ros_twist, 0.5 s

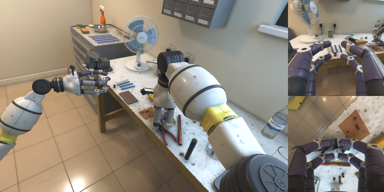R 850 -212 12, 2 -5 -100, 92 39 0, 22, tips 29 -24 211, 29 23 210, -29 18 209, -29 -18 209. L 934 213 67, 79 -61 -6, -61 -79 0, 35, tips 29 30 235, 29 -30 235, -29 -31 234, -29 31 234. Camera 258 -344 602, 74 31 -59, 45 -89 10

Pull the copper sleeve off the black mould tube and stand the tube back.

right_twist: {linear: {x: -0.006, y: -0.002, z: 0.096}, angular: {x: 0.01, y: -0.02, z: 0.00}}
right_gripper: {position: 0.037}
right_thumb: {thumb_x: 0.000, thumb_y: -0.010, thumb_z: 0.000}
right_index: {index_x: 0.000, index_y: 0.012, index_z: 0.001}
right_middle: {middle_x: 0.000, middle_y: 0.016, middle_z: 0.001}
right_ring: {ring_x: 0.000, ring_y: -0.017, ring_z: 0.001}
left_twist: {linear: {x: -0.102, y: 0.054, z: 0.064}, angular: {x: 0.13, y: 0.14, z: 0.00}}
left_gripper: {position: 0.036}
left_thumb: {thumb_x: 0.000, thumb_y: 0.000, thumb_z: 0.000}
left_index: {index_x: 0.000, index_y: 0.000, index_z: 0.000}
left_middle: {middle_x: 0.000, middle_y: 0.000, middle_z: 0.000}
left_ring: {ring_x: 0.000, ring_y: 0.000, ring_z: 0.000}
